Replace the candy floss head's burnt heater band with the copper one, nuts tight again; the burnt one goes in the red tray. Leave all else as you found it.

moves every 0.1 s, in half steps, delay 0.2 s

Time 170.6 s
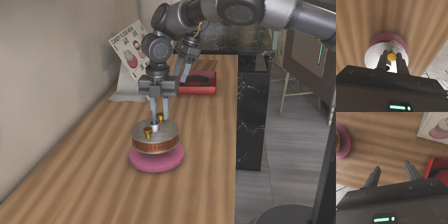C527 R506607527467594491473500596066e537522590 L489614463500600500590500457024e541521430

hold
L501500498500500500500
hold
L501500498500500500515
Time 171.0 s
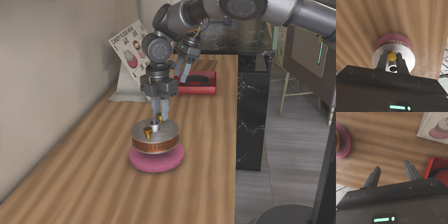C527 R506607528467594491473500596066e537522590 L490614463500600500575500434024e541520430

L501500498500500500509
hold
hold
hold
hold
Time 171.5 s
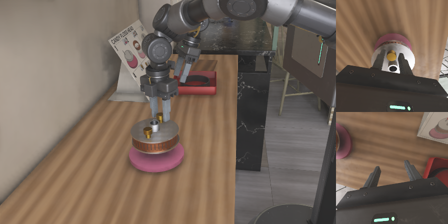C527 R506607527467594491473500596066e537522590 L490614463500600500575500434033e541520430

L500500500500482500500
L500500500500440500500
L500500500500402500500
L498500499500384500500
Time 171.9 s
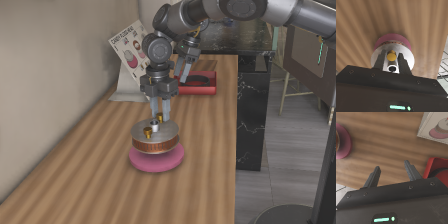C527 R506607528467594491473500596066e537522590 L490614463500600500586500449033e541521430

L500500500500382500500
L500500500500384500500
L500500500500384500500
L500500500500384500500
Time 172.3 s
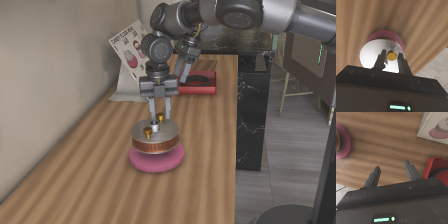C527 R506607527467594491473500596066e537522590 L489614463500600500596500529033e538527427

L500500500500384500500e497510498
L502500501501384498500e499502502
L502498501500382500500e501496503
L502500501500382500500e501498503
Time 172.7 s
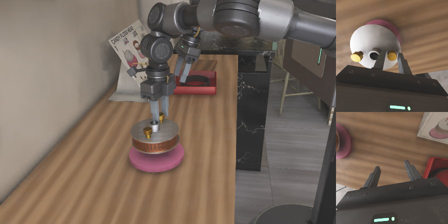C527 R506607527467594491473500596066e537522590 L489614463500600501533499594033e538530426

L500500500500382500500e499500502
L500500500501384498500e500500500
L500500500500384500500e502496501
L501500498500384500500e500500500
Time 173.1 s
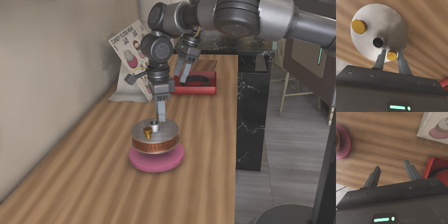C527 R506606527467594491473500596066e537522590 L490614463500600501460500592033e538529426

L501500498500382500500e499500502
L500500500500382500500e499500502
L500500500500382500500e499502502
L502500501501382498500e498506499
